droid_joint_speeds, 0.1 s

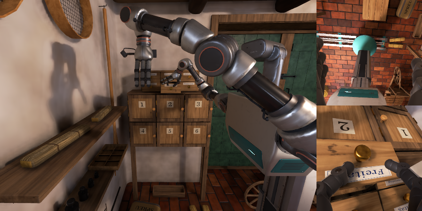R joints 155 92 -102 88 -123 112 135, 399 -744 510, 40 -46 -79, 89 41 20, 46, tips 0 -33 145, 23 103 129, 0 32 147, -23 103 129. L joints 136 -13 -141 26 -20 111 -60, 568 -36 591, 0 0 -100, 0 -100 0, 126, tips 0 76 145, 23 -74 147, 0 -74 147, -23 -74 147. Torso joints 868. Base. Camera 498 593 633, 2 -97 -23, -100 -2 -1

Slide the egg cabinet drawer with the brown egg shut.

[-0.06, 0.00, 0.05, -0.30, -0.09, -0.16, -0.26, 0.63, 0.000, 0.000, 0.000, 0.000, 0.000, 0.000, 0.000, 0.000, 0.000, 0.000, 0.000, 0.000, -0.02, -0.03, -0.01, -0.05, 0.01, 0.02, 0.00, 0.00, 0.000, 0.000, 0.000, 0.000, 0.000, 0.000, 0.000, 0.000, 0.000, 0.000, 0.000, 0.000, 0.000, 0.000, 0.000, 0.00]
